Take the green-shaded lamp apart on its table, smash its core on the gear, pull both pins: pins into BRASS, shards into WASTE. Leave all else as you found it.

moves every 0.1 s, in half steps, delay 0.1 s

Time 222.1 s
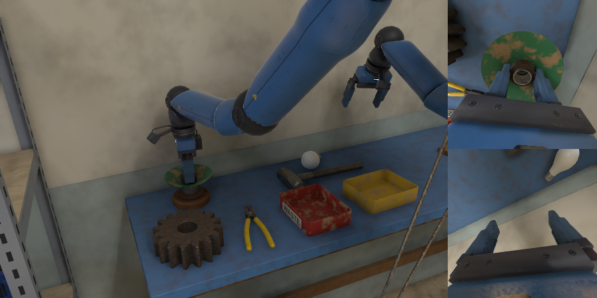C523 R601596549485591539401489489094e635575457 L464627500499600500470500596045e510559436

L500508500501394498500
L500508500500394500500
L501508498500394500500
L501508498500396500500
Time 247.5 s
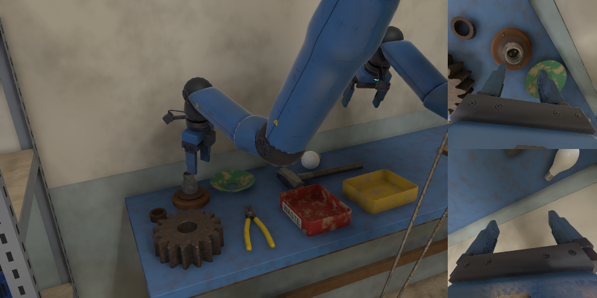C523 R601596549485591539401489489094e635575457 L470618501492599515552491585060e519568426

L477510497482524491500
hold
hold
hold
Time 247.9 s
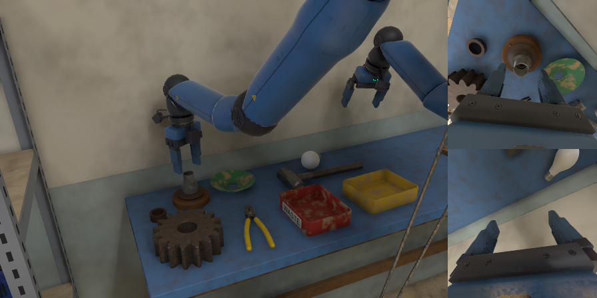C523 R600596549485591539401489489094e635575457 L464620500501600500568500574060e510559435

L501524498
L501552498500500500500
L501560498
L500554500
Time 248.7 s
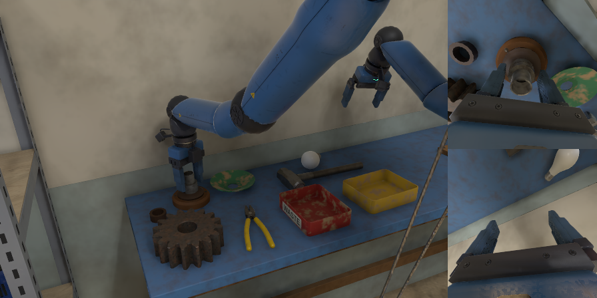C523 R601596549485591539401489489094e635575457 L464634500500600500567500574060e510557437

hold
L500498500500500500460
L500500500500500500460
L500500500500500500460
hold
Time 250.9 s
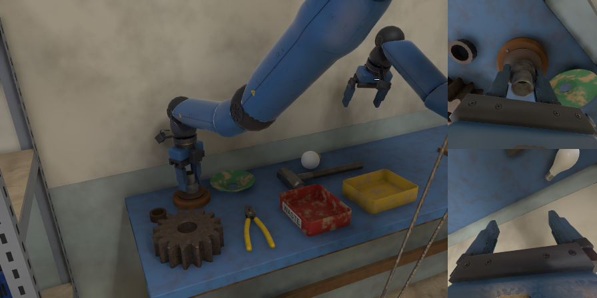C523 R601596549485591540401489489094e635575457 L464634500500600500563500578045e509557437

L499512497500412500500
L499512497500398500500
L499512497500396500500
L499512497499396502500
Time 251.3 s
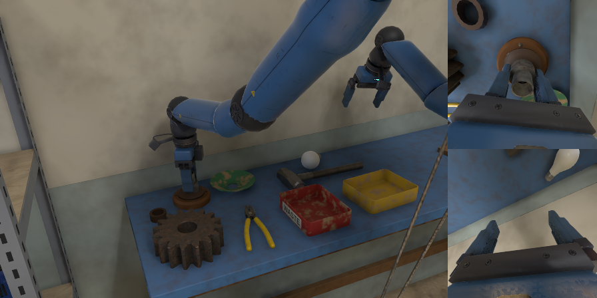C523 R601596549485591539401489489094e635575457 L464634500500600501501499600045e509557437

L499512497499398502500
L499512497500396500500
L499512497500396500500
L499512497500398500500
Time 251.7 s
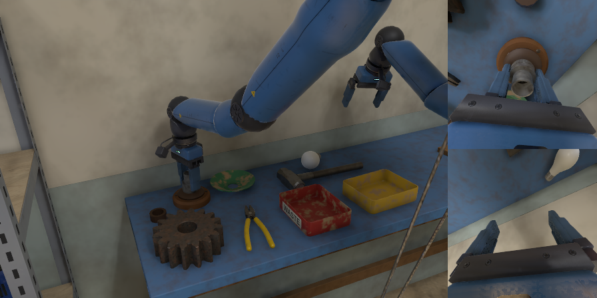C523 R601596549485591539401489489094e635575457 L464634500500600501430499571045e509557437

L499512497500398500500
L499512497500396500500
L499512497500396500500
L499512497500396500500
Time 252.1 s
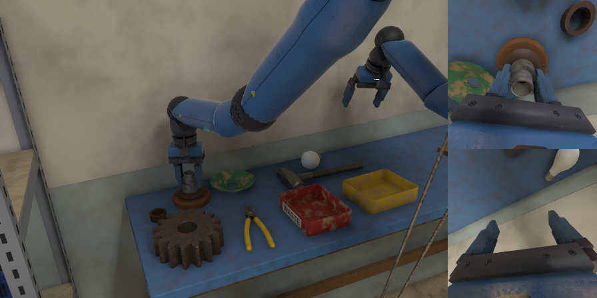C523 R601596549485591540401489489094e635575457 L464634500500600501400500501045e509557437

L499512497500398500500
L499512497500396500500
L499512497500396500500
L501512498500396500500
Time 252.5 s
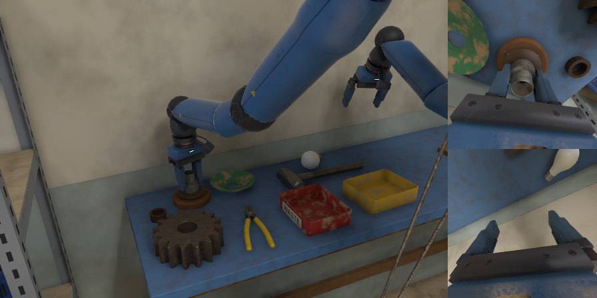C523 R601596549485591540401489489094e635575457 L464634500500600501429500429045e509557437

L501512498500398500500
L501512498500398500500
L501512498500396500500
L501512498500396500500
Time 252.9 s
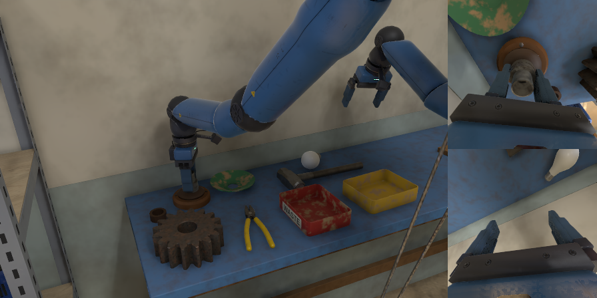C523 R601596549485591540401489489094e635575457 L464634500500600501500501400045e509557437

L501512498500396500500
L501508498500398500500
L501504498500398500500
L501500498500396500500
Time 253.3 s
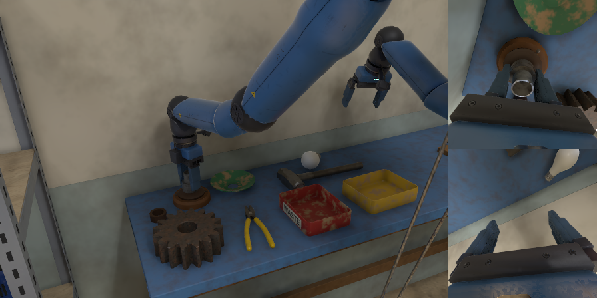C523 R601596549485591539401489489094e635575457 L464634500500600501571501429045e509557437

L501498498500404500510
L501498498500442500507
L501498498500480500500
hold
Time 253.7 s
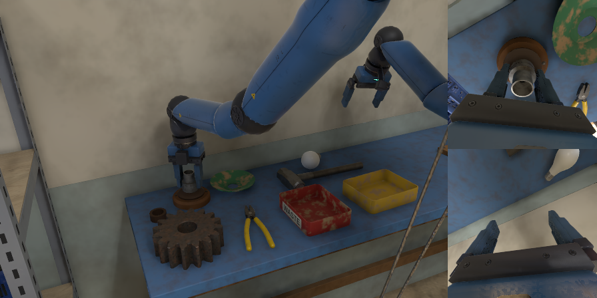C523 R601596549485591539401489489094e635575457 L464634500500600501598500478055e510558436

L500498500500508500500
L500500500500546500500
L500500500500584500500
L500500500500600500500
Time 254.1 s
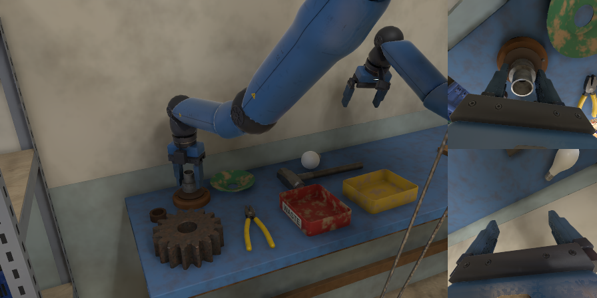C523 R601596549485591539401489489094e635575457 L464634500500600501589500455052e510558436

L500500500500604500500
L501500498500604500500
L501500498500604500500
L500500500500604500500
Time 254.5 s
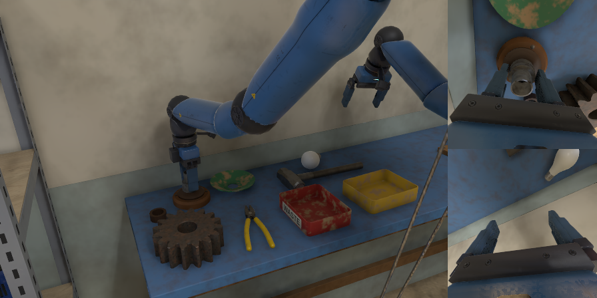C523 R601596549485591539401489489094e635575457 L464634500500600501531501405052e510558436

L500498500500604500500
L500498500498604499500
L500500500498604499500
L500500500500604500500
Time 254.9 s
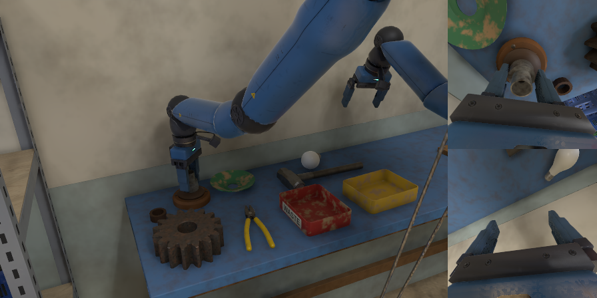C523 R601596549485591539401489489094e635575457 L464633500500600500452500412052e510558436

L501500498500604500500
L501498498500604500500
L500500500500604500500
L500500500500604500500
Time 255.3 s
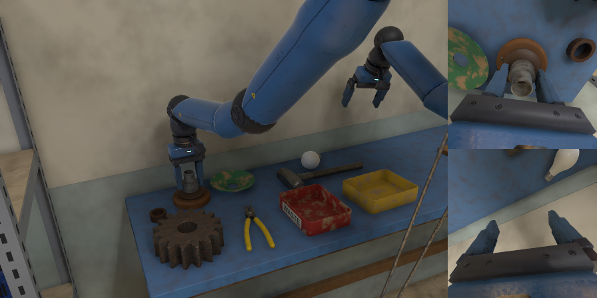C523 R601596549485591539401489489094e635575457 L464633500500600500404500474052e510558436

L500498500500604500500
L501500498500604500500
L500500500500604500500
L500500500500602500500
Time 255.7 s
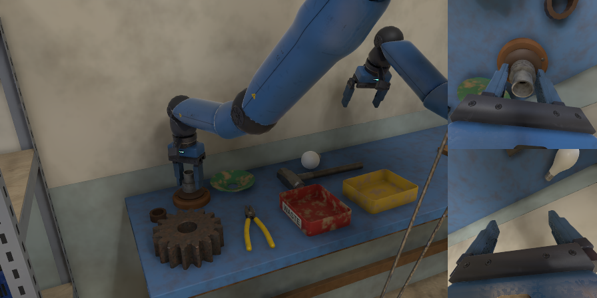C523 R601596549485591539401489489094e635575457 L464634500500600500414500551052e510558436

L500498500500604500500
L500500500500604500500
L500500500500604500500
L500498500500604500500
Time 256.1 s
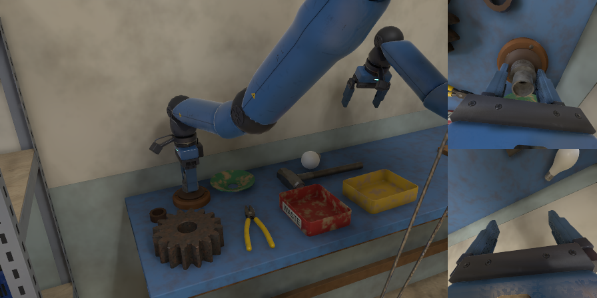C523 R601596549485591539401489489094e635575457 L464634500500600501477499597052e510558436

L501498498500604500500
L501500498500604500500
L500500500500596500460
L500498500500558500460
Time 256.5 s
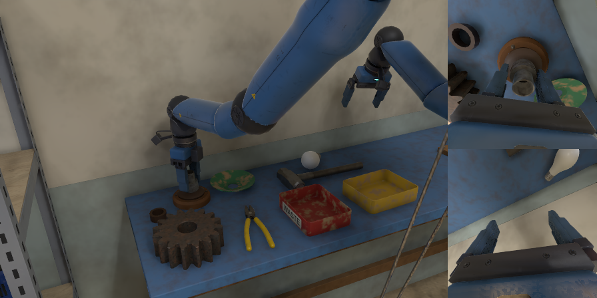C523 R601596549485591539401489489094e635575457 L464634500500600500554500584052e510558436

L500500500500520500460
hold
L500500500500500500490
L500500500500500500490
L500500500500500500490
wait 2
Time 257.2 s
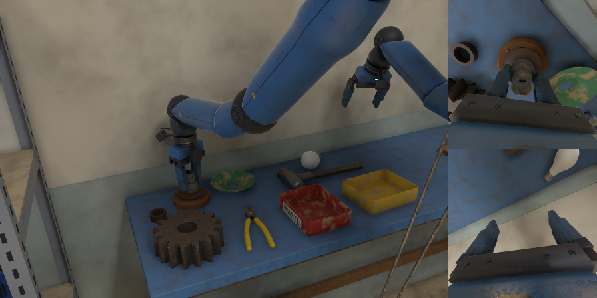C523 R601596549485591539401489489094e635575457 L464633500500600500568500573044e510558436

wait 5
L500502500
hold
hold
L500510500
L500516500500492500500
L500516500500454500500
L500516500500416500500
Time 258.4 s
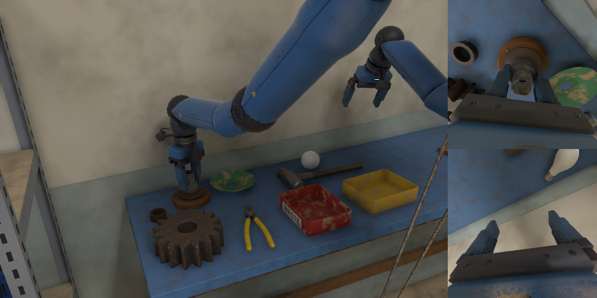C523 R601596549485591540401489489094e635575457 L464633500500600500566500575044e509557437

L500516500500398500500
L500516500500394500500
L501516498500394500500
L501516498500396500500
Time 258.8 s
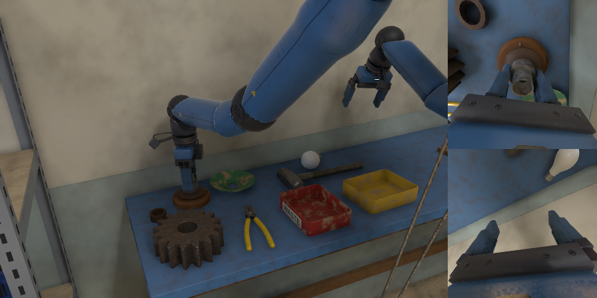C523 R601596549485591540401489489094e635575457 L464633500500600500500500600044e509557437

L501516498500396500500
L501516498500394500500
L499516497500394500500
L501516498500394500500
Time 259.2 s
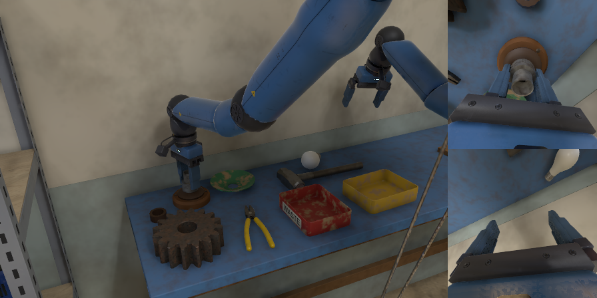C523 R601596549485591540401489489094e635575457 L464633500500600500428500570044e509557437

L501516498500394500500
L501516498500394500500
L501516498500396500500
L502516496500394500500
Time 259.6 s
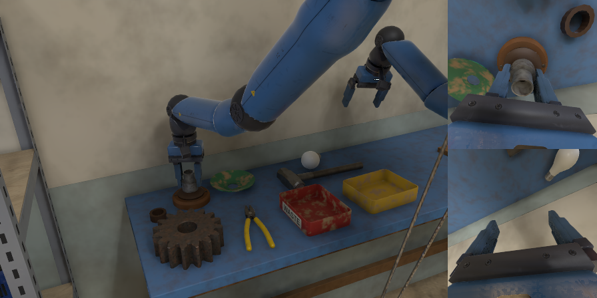C523 R601596549485591540401489489094e635575457 L464633500500600500400500497044e509557437

L502516496500394500500
L502516496500396500500
L502516496500394500500
L502516496498394499500
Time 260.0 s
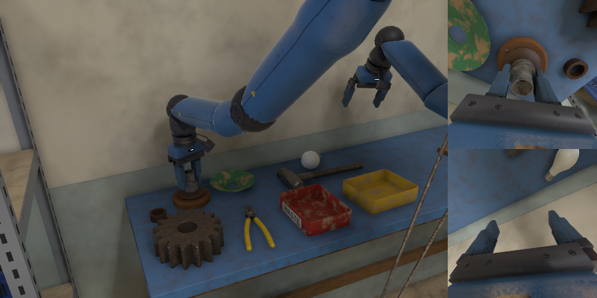C523 R601596549485591540401489489094e635575457 L464633500500600501433501426044e509557437

L504516497498396499500
L504516497500394500500
L503516499498394499500
L503516499498394499500
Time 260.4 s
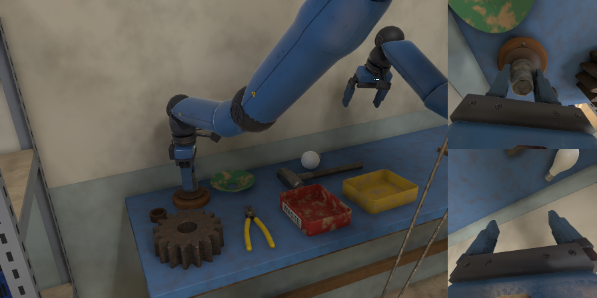C523 R601596549485591540401489489094e635575457 L464633500500600501507501400044e509557437

L503512499500394500500
L501508498500394500500
L501506498500396500500
L501502498500402500510
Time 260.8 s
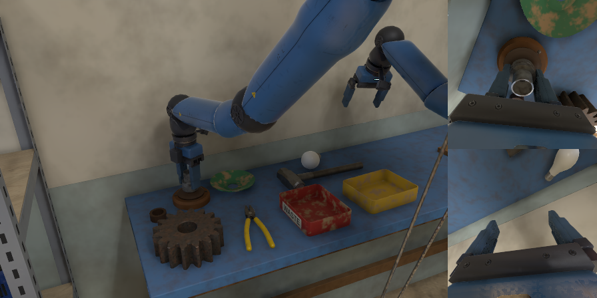C523 R601596549485591539401489489094e635575457 L464633500500600501577501436044e510558437

L503502499500438500508
L503500499500478500500
L500500500
L500500500500504500500
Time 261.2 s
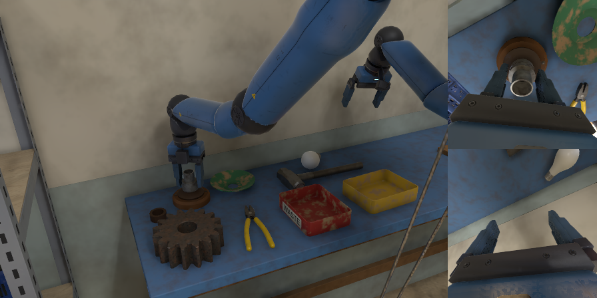C523 R601596549485591539401489489094e635575457 L464633500500600500598500478054e510558436

L500500500500520500500
L500500500500532500460
L500498500500524500460
L500498500500510500490
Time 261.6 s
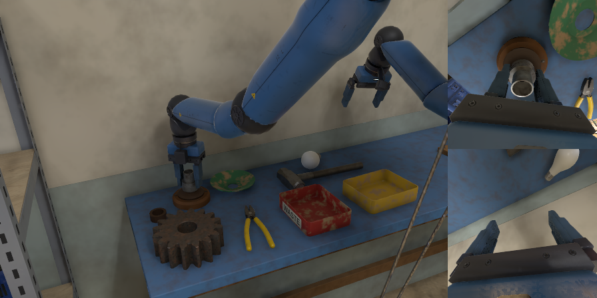C523 R601596549485591539401489489094e635575457 L464633500500600500594500465045e510558436

L500500500500502500490
L500500500500500500490
L501506498
L501510498500496500500
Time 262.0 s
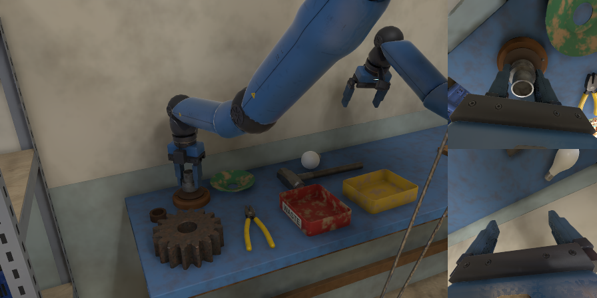C523 R601596549485591539401489489094e635575457 L464633500500600500592500461045e510558436

L501506498500480500500
L501498498500466500500
L500484500500474500500
L500468500
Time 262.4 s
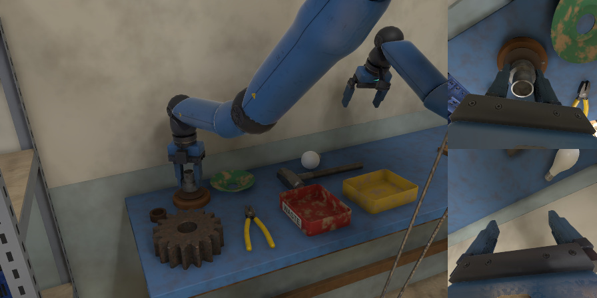C523 R601596549485591539401489489094e635575457 L464633500500600500597500477045e510558436

L501456498
L501454498
L501470498
hold
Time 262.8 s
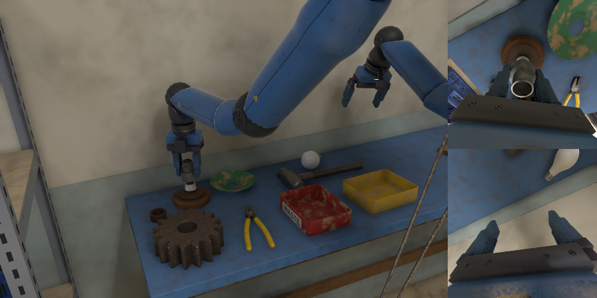C523 R601596549485591539401489489094e635575457 L464624500500600501598501478045e511559435

L500500500
hold
L503500495500504500500
L518504469500530500500
